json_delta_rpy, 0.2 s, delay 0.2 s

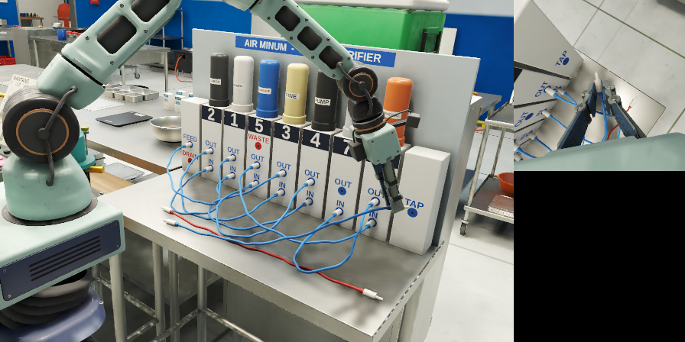R 557 -414 178, 31 -29 -91, -67 -74 1, 13. Base. Camera -316 -682 563, 76 55 -36, 60 -80 5

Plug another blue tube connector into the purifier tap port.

{"arm": {"position": {"x": 11.8, "y": -1.8, "z": -1.5}, "rotation": {"roll": -0.1, "pitch": 0.2, "yaw": 7.8}, "grip": 0.00}}
